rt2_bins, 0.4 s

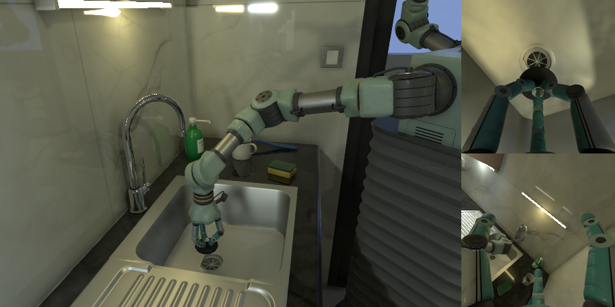R 330 61 1543, 31 95 -7, 95 -31 4, 142, tips 0 -82 147, 71 41 147, -71 41 147. L 359 609 779, 1 0 -100, -66 -75 0, 12, tips 0 14 146, 12 -8 146, -12 -7 146. Camera -372 955 1434, 78 -47 -41, -52 -85 -2

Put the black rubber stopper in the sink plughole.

0 128 128 128 128 128 128 0 128 128 128 128 128 128 128 128 128 133 117 91 128 128 128 254 128 128 128 128 128 128 128 128 128
